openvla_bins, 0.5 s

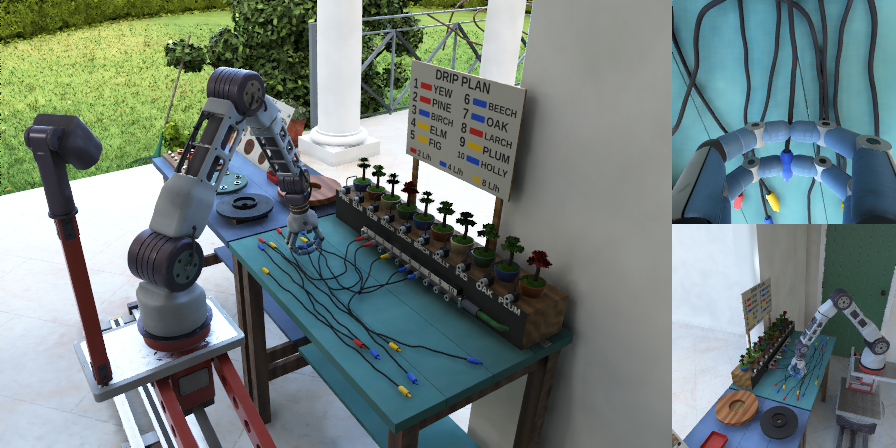R -88 86 1764, 14 85 50, -93 29 -24, 0, tips 19 -1 130, 18 13 129, -18 13 130, -18 -9 130. Base. Camera 915, 0 -89 -46

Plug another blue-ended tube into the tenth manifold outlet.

153 114 122 125 175 173 0 128 128 128 128 128 128 128 128 128 128 128 128 128 128 128
